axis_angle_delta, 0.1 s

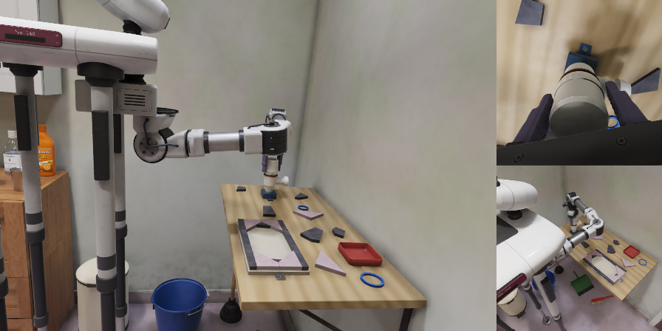R 723 231 130, 0 -1 -100, 93 36 -1, 68. Base. Camera 233 -1011 463, 29 93 -24, 96 -27 9

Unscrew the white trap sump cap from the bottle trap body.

position: 0.0 0.0 0.1; rotation: -0.01 -0.02 -1.00 28.0
base: 0.0 0.0 0.0
